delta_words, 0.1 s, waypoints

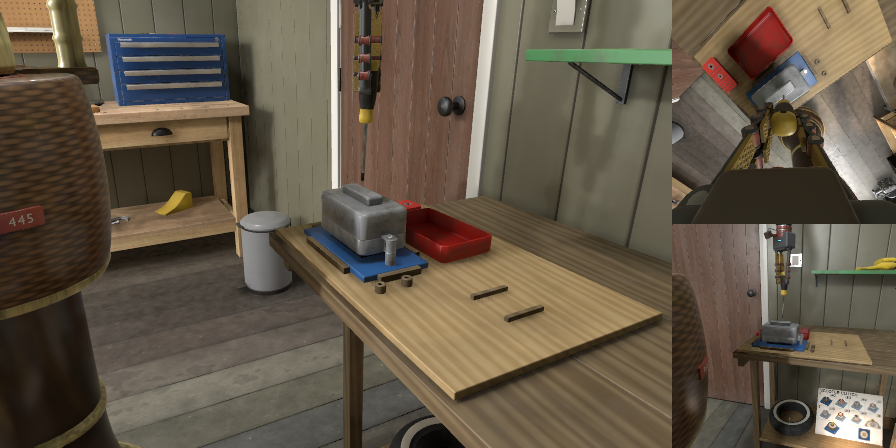R 49 54 833, 0 100 0, -14 0 -99, 31. Base. Camera 377, 0 34 94, 100 0 0

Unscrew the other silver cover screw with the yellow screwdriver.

R right 13 up 1 near 26 cw 26 close 9 B500500500
